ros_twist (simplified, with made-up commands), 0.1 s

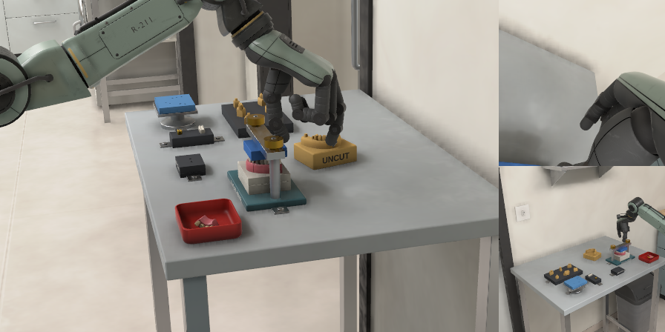R 786 -50 110, 0 -1 -100, 85 -53 0, 33, tips 26 22 148, 20 96 150, 8 52 89, -13 49 79. Camera 296 -1141 495, 32 88 -34, 93 -36 -4

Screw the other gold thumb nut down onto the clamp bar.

twist: {linear: {x: -0.026, y: -0.058, z: -0.002}, angular: {x: 0.00, y: 0.00, z: 0.00}}
gripper: {position: 0.030}
thumb: {thumb_x: -0.011, thumb_y: -0.007, thumb_z: 0.002}
index: {index_x: 0.000, index_y: 0.000, index_z: 0.000}
middle: {middle_x: 0.000, middle_y: 0.000, middle_z: 0.000}
ring: {ring_x: 0.000, ring_y: 0.000, ring_z: 0.000}
